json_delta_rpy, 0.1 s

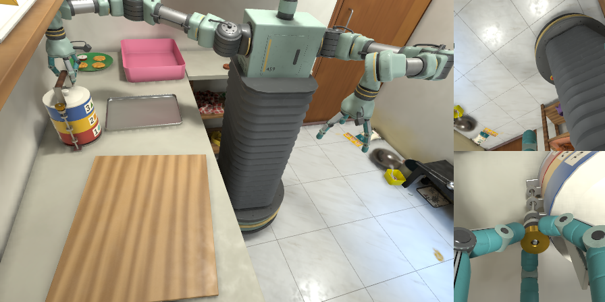R 8 -811 209, 0 -1 -100, 85 -53 0, 21, tips 0 -13 143, 18 8 145, -19 11 146. L 439 113 237, 0 0 -100, 0 -100 0, 142, tips 0 82 147, 71 -41 147, -71 -41 147. Base. Camera 987 -434 732, -70 20 -69, 18 98 10

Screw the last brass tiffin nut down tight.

{"right": {"position": {"x": 0.6, "y": -0.7, "z": 0.1}, "rotation": {"roll": 0.0, "pitch": 0.0, "yaw": 3.5}, "grip": 0.05, "thumb": {"thumb_x": 0.0, "thumb_y": -2.0, "thumb_z": 1.0}, "index": {"index_x": 7.0, "index_y": 2.0, "index_z": 3.0}, "middle": {"middle_x": -8.0, "middle_y": 4.0, "middle_z": 3.0}}, "left": {"position": {"x": -0.1, "y": 0.4, "z": 0.0}}}
